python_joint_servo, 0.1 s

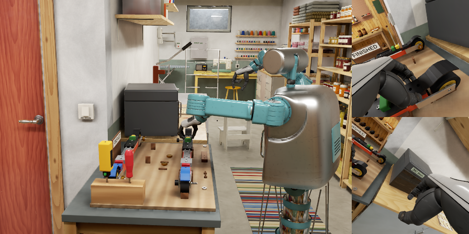R joints 121 75 -76 119 89 -78 31, 460 -308 1217, 17 5 -98, 95 26 18, 21, tips 15 22 125, 15 72 126, 6 44 74. L joints 103 28 -103 107 47 -77 128, 561 73 989, 20 -32 -92, -85 -52 -1, 29, tips 16 -24 124, 25 -68 126, 7 -68 125. Torso joints 302. Base. Camera -410 1676 1495, 54 -82 -21, -84 -55 1
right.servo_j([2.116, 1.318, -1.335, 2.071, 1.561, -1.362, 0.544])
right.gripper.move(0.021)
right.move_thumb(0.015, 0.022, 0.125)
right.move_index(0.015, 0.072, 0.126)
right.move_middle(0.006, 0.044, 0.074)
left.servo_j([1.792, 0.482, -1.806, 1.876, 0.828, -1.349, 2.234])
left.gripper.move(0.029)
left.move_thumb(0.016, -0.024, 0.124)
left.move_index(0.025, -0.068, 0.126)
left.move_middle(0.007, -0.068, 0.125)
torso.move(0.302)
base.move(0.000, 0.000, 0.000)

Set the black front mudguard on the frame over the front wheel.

right.gripper.move(0.022)
right.move_thumb(0.016, 0.021, 0.125)
left.servo_j([1.778, 0.481, -1.812, 1.871, 0.810, -1.342, 2.239])
left.gripper.move(0.015)
left.move_thumb(0.021, -0.062, 0.109)
left.move_index(0.022, -0.046, 0.118)
left.move_middle(0.006, -0.050, 0.117)
